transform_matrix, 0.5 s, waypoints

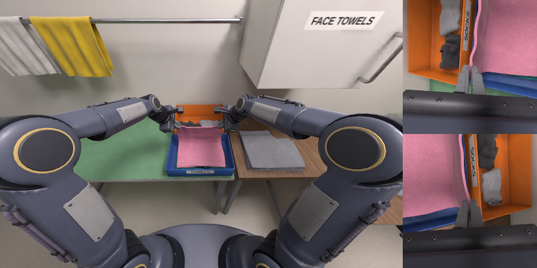R 556 -93 175, 45 33 -83, 88 1 48, 3. L 554 116 175, 45 -32 -83, -88 -1 -48, 4. Base. Head 0 45. Camera 54 0 623, 71 0 -71, 0 -100 0
right matrix: -0.167 0.879 0.447 0.556 0.943 0.011 0.331 -0.093 0.286 0.477 -0.831 0.175; gripper: 0.003
left matrix: -0.144 -0.879 0.454 0.554 -0.947 -0.010 -0.321 0.116 0.287 -0.477 -0.831 0.175; gripper: 0.004
base: 0.000 0.000 0.000
head: 0.001 0.786

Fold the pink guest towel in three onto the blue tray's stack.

right matrix: -0.146 0.909 0.391 0.526 0.943 0.009 0.332 -0.094 0.298 0.417 -0.859 0.150; gripper: 0.000
left matrix: -0.125 -0.909 0.398 0.523 -0.947 -0.011 -0.322 0.117 0.297 -0.417 -0.859 0.149; gripper: 0.000
